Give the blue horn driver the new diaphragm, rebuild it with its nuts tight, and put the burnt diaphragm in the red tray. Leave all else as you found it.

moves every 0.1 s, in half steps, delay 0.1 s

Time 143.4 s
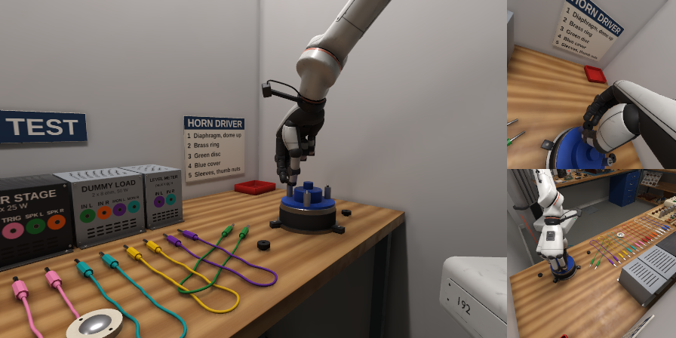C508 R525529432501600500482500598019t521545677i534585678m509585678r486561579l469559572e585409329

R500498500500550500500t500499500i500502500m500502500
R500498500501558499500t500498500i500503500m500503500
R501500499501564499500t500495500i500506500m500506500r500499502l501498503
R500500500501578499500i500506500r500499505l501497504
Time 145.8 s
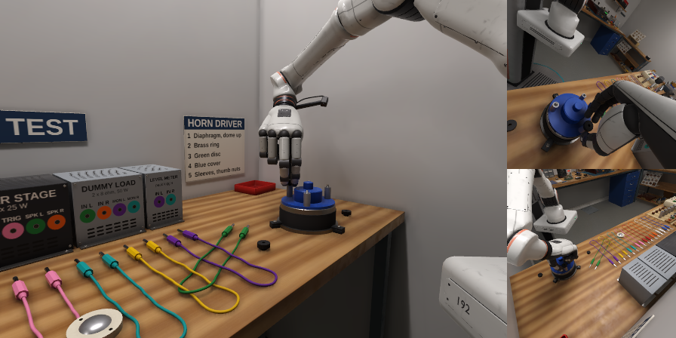C508 R525529433500600500485500401032t521540677i534593678m509593678r486557594l470555584e566440376

Rt500505500i500493500m500495500
Ri500490500
Rt500504500i500495500m500495500
R501498499t500504500i500496500m500495500
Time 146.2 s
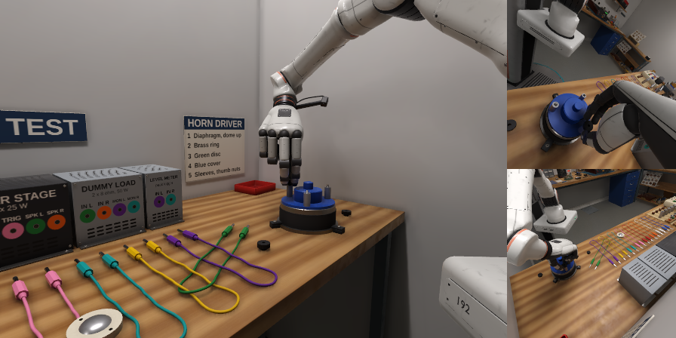C508 R525529433500600500485500401022t521544677i534585678m509588678r486557594l470555584e566440376

Rt501500500i500499500m501500500
Rt501504499i499497499m500500499r500500499l500500499
Rt501508497i499495498m500498498r500500496l501500496
Rt500506498i499497499m500498499l501501496
Ri499496499r500500496l501501496
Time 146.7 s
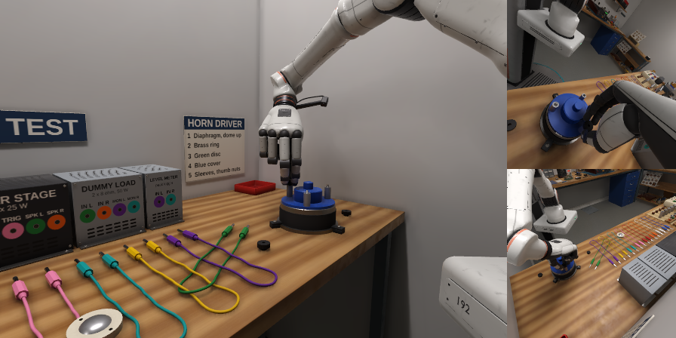C508 R525529433500600500485500401019t521546676i534584678m509586677r486557592l470555583e566440376

Rt501507499m500498500r500500496l501501496
Rt501509498i499495498m499497499r500500496
R500498497500498500500r500501496l500501497
R500498497500468500500t501510498i499494499m500496499r500501496l500501497
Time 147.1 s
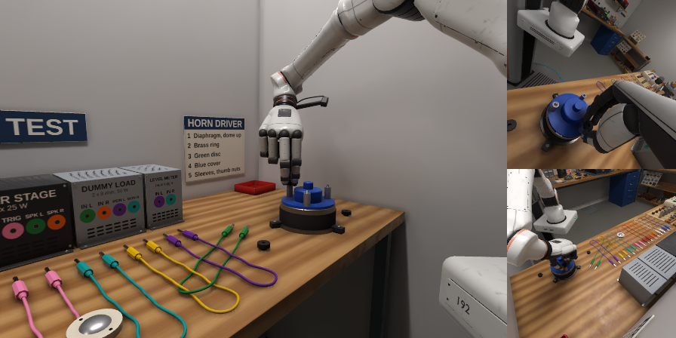C508 R525529433500600500485500401018t521546676i533584678m509586677r486557587l470557578e566440376

R501498499500432500500r499501496l500501497
R500498497500412500500t501511497i499493498r499501496l500501497
R500500497500402497500t501513496i499492497m500495498r499501497
R500500497500394497500t501514496i499492497r500502498l500501499
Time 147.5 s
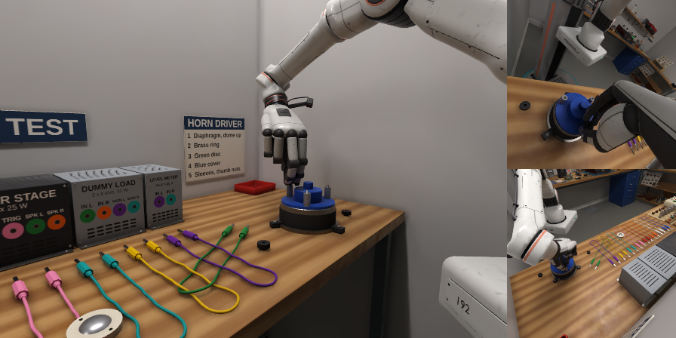C508 R525529433498600500527500404017t521546677i533584678m509585677r486558582l470558574e561443375

R500498497500390497500r500502499
R501498499500388497500r500502499
R501498499503384497500
R501496499503386497500
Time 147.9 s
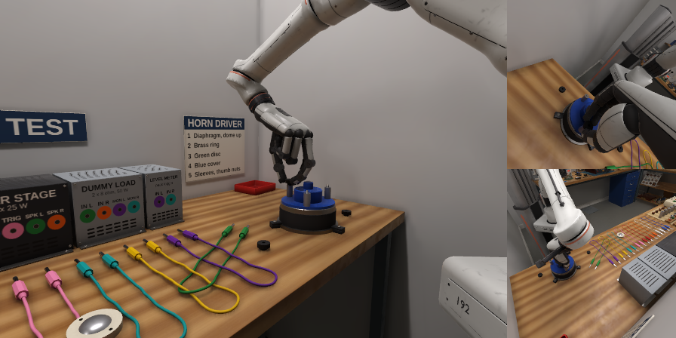C508 R525530433498600499589501454017t521547676i534584678m509585677r486560580l469559572e555437365

R501496499501388499500
R501498499501392499500
R501496499501392499500
R501496499503396500500
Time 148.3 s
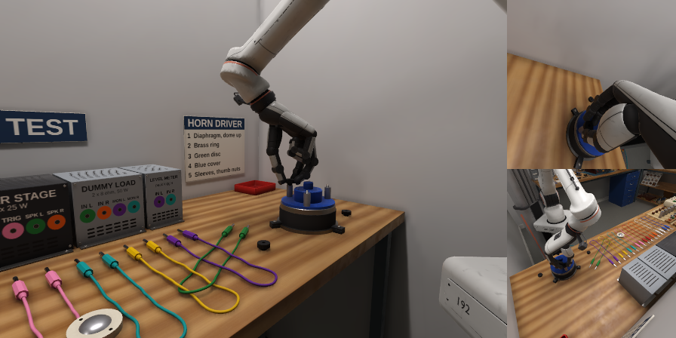C508 R525530433499600499597501526017t521546676i534583678m509585677r486561580l469559572e561423349

R501498499501402501500
R501498499501404501500
R501498499501412501500
R501498499503424503500
